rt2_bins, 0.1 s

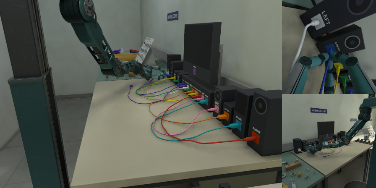R 597 407 898, 97 -12 -19, 2 -81 58, 1, tips 0 -9 153, 9 5 154, -6 4 152. Base. Camera 84 -891 1210, 25 92 -30, 96 -27 -3

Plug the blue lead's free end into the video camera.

0 128 128 128 128 128 128 255 128 128 128 128 128 128 128 128 128 128 128 128
